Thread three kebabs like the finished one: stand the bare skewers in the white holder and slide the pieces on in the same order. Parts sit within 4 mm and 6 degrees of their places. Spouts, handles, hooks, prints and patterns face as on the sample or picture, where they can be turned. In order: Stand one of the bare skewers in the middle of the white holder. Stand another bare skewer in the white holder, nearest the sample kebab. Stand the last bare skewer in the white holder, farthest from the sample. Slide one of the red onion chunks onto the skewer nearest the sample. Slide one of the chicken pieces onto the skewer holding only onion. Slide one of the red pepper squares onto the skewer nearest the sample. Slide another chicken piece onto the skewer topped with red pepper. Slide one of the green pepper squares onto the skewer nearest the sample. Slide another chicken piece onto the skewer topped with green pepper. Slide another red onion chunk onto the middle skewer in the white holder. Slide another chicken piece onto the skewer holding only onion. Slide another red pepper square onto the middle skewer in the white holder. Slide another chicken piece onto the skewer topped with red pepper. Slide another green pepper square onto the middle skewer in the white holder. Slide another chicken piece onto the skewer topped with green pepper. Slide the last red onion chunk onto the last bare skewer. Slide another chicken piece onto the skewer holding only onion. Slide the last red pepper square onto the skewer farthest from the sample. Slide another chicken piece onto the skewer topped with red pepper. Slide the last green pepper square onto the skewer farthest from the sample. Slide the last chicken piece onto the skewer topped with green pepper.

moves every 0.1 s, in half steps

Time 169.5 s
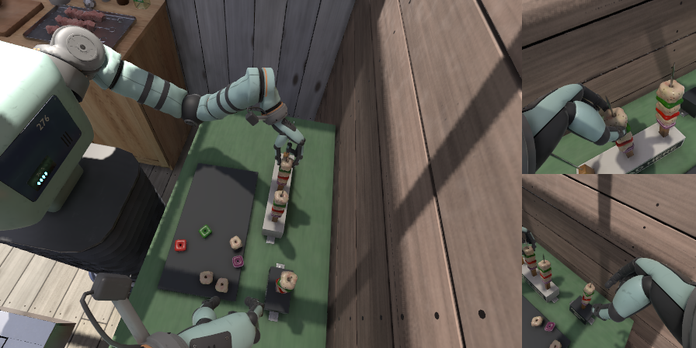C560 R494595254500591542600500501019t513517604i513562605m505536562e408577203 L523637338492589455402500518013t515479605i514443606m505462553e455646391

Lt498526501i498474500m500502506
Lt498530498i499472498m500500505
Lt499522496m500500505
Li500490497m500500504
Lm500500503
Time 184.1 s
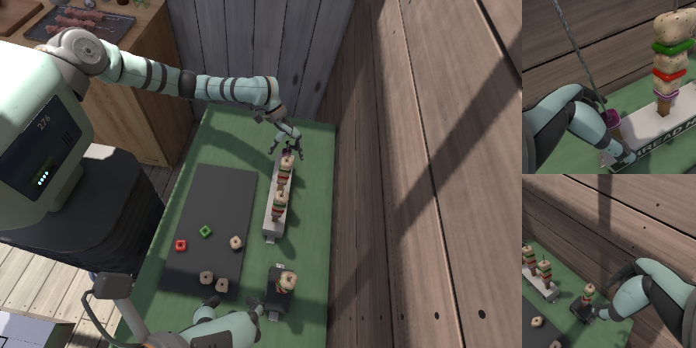C560 R494594255500591542600500501019t513517604i513562605m505536562e408577203 L527661361492589455402500519060t513510603i513411604m505464562e446646417

L494476513506500499500t500487501i500508501
L485458525511500498500i499511501
L462452534511504498500t500491500i500512500
L436456536509510499500t500495499i500512500
L417470525504516500500t500497498i500507500
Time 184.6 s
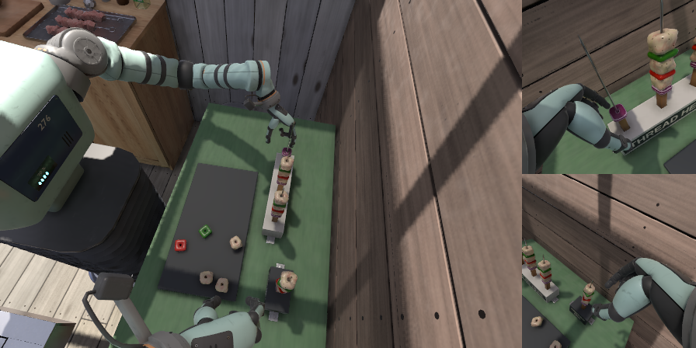C560 R494595255499591542600500501019t513517604i513562605m505536562e408577203 L520652368492592462402500521037t513495605i513427605m505464562e443642426

L407484505498520501500t500493499i500506500e458506539
L421492466497522502500t500497500i500504500e480512510
L445494428498522504500t500496500e509510480
L467496406496522505500i500503500e531510458
L480500400497520502500t501491499i501509499m500500498e537510445
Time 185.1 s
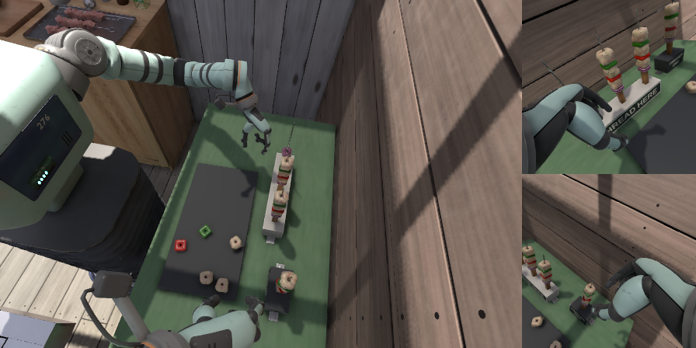C560 R494594255500591542600500501019t513517604i513562605m505536562e408577203 L502650356483591463408499540028t513490604i513433605m505464562e440644427

L486508399497518502500t500499500i500501500m500499500e536514436
L485514402497518502500i500497500m500500501e531516432
L484522404496520500500m500500501e523520430
L484528404496520500500t500501500e516522430
L486536408497518499500e510522428
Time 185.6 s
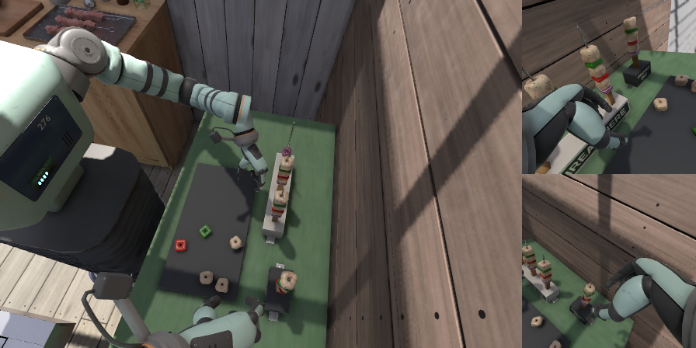C560 R494595255500591542600500501019t513517604i513562605m505536562e408577203 L498656328475590465417499556027t513488604i513433605m505463562e448648409

L487544412497516499500
L488548414497516502500
L488548418497516502500
L490538436497514499500
L492528456497510499500
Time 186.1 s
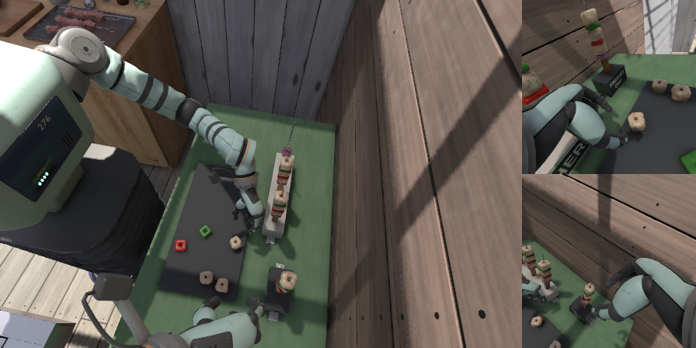C560 R494595254499591542600500501019t513517604i513562605m505536562e408577203 L495668306469589467427499568027t513488604i513433605m505463562e449652392

L495512477
L497502495
hold
hold
hold
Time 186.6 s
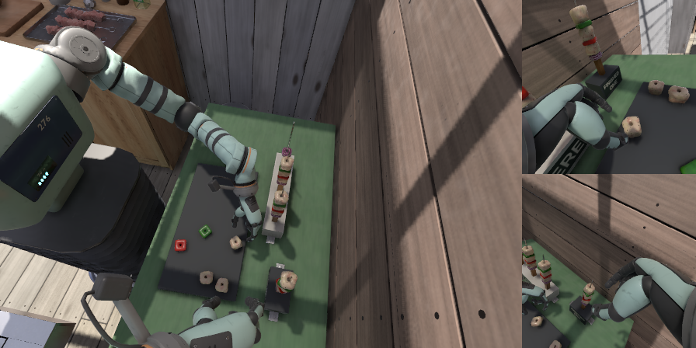C560 R494595254500591542600500501019t513517604i513562605m505536562e408577203 L495670302468589467428500570027t513488604i513433605m505463562e449653389

hold
L488500488500508500500
L479504477500518500500
L480516479500516500500
L486530488499510498500t500497500i500502500
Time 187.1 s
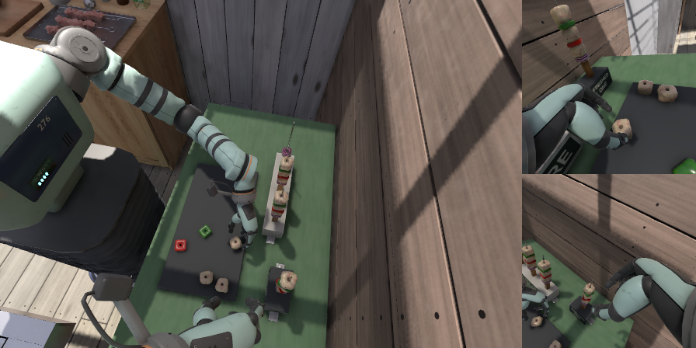C560 R494595254499591542600500501019t513517604i513562605m505536562e408577203 L492674298465589471435500576027t513488604i513433605m505463562e449652386

L491536496499506498500t500495500i500505500
L496534500500502500500t500495500
L498520501t500496500i500504500
Lt500496500i500504500
Lt500496500i500504500
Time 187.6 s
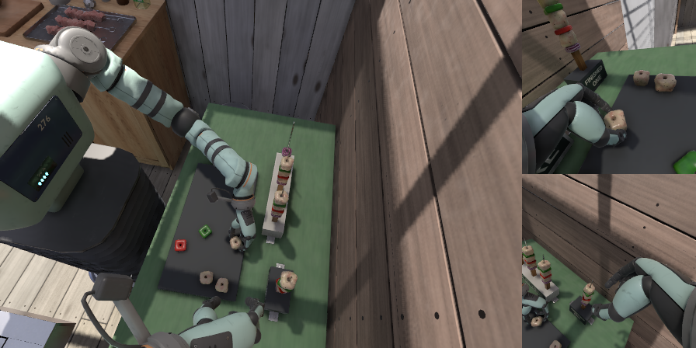C560 R494595254499591542600500501019t513517604i513562605m505536562e408577203 L491680298465589471437500577018t513482604i513439605m505463562e447655385

Lt500496500i500504500
Lt500498500i500502500
Lt500490498i501509498m500500498
Lt501483495i502517495m500500497
Lt501481494i502519494
L498492504t502480494i503520494m500500497
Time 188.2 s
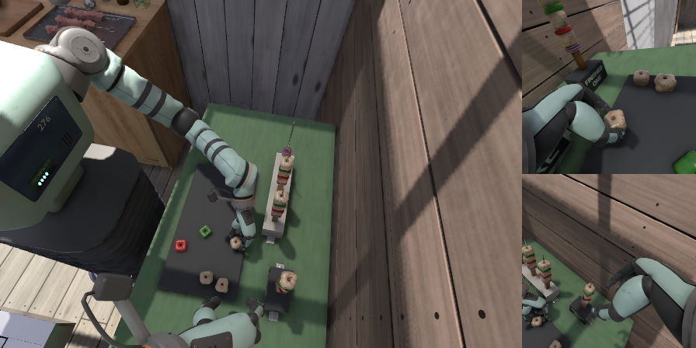C560 R494595254499591542600500501019t513517604i513562605m505536562e408577203 L491680298465589471437500577013t513478604i513442605m505463560e447655385

L498472504500496500500e502498499
L498448508500490500500m500500497
L499428526500486500500
L501420548500484500500
L502424569500482500500m500500498
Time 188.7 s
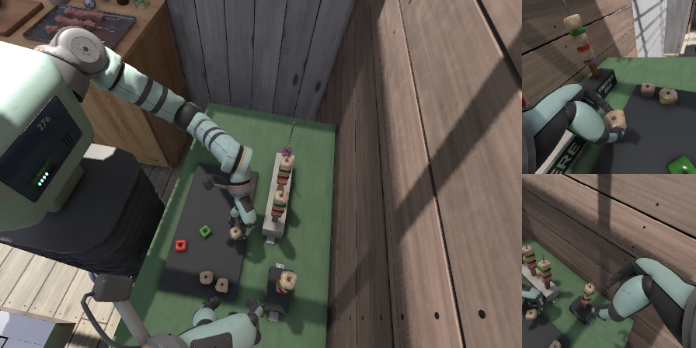C560 R494595254499591542600500501019t513517604i513562605m505536562e408577203 L492666303468589468429500571013t513479604i515443605m505463556e449652391

L502432581500482500500
L503438587500484500500e502484564
L503440587499484503500m500499498e499480564
L508438584499484503500e500472563
L513438583500484500500e504464561
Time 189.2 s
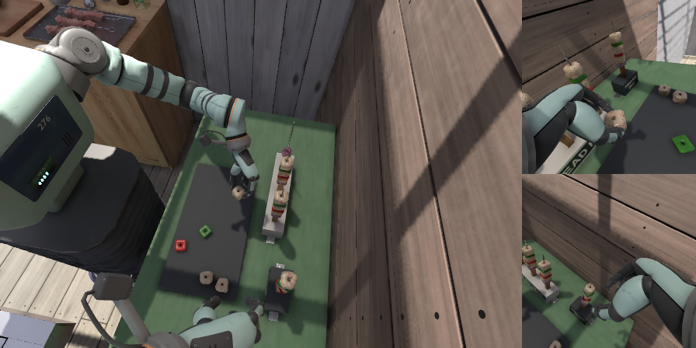C560 R494594255500591542600500501019t513517604i513562605m505536562e408577203 L493649326474589462418500558013t513479604i515443605m505463553e449647409

L519438582500482500500e505460558
L526438578501482502500e505458551
L532438576501484502500e507454543
L537438573500484500500t504481494i501518494e507454538
L544438569500482500500e510454532
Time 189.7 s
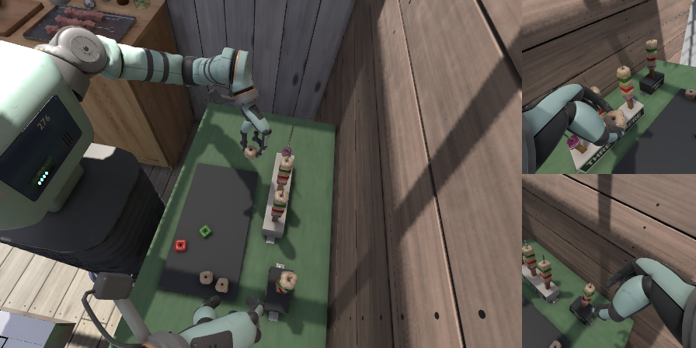C560 R494595255499591542600500501019t513517604i513562605m505536562e408577203 L501632347480589459410500544013t513479604i514443605m505462553e450635423

L547438567500482500500e512454523
L548438564502482499500e511454519
L552440562502482499500e514454512
L562452549500480500500e520464495
L571468529500480500500
